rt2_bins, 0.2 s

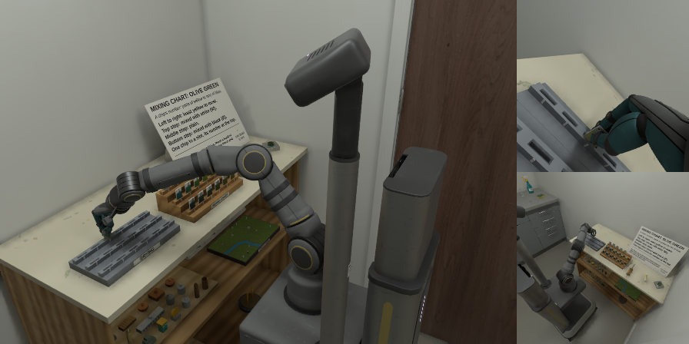R 601 196 854, 11 0 -99, 99 0 11, 0, tips 13 33 104, 18 41 105, 4 43 104. Base. Camera -280 794 1535, 47 -75 -46, -86 -51 -3

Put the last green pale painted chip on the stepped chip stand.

0 128 128 140 128 128 128 255 128 128 128 128 128 128 128 128 128 128 128 128
